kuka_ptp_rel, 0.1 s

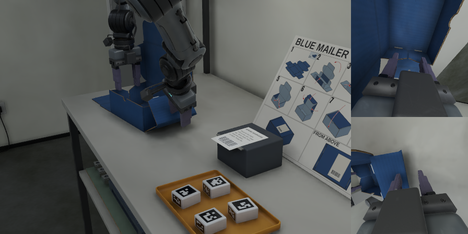R joints 26 46 -77 94 -23 -20 99, 370 -130 66, 24 46 -85, 12 -89 -45, 46. L joints 52 36 -100 97 -59 -34 61, 329 166 86, 0 0 -100, -99 -11 0, 59. Torso joints 600. Base. Camera -127 -1113 511, 41 83 -38, 89 -46 -4

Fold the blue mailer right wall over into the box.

R: PTP_REL {A1 0.13, A2 -0.25, A3 0.30, A4 0.20, A5 -0.59, A6 0.57, A7 0.67}
R: GRIP(51.5)
L: GRIP(60.2)
